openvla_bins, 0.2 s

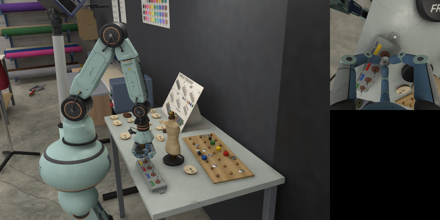R -95 229 1478, 4 94 35, 94 -16 31, 21, tips 0 -19 132, 16 9 132, -15 9 132. Base. Camera 782, -5 -93 -35

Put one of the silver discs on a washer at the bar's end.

128 129 128 128 128 128 11 128 128 128 128 128 128 128 128 128 128 128 128
